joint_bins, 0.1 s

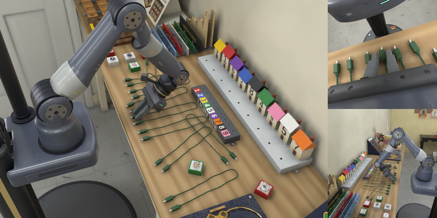R joints -7 53 90 4 82 3, 346 49 865, -72 -1 -70, -2 100 0, 20. Torso joints 511. Base. Camera 117 -913 1848, 24 68 -70, 94 -33 0

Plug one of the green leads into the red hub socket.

128 127 129 128 127 128 1 128 128 128 128
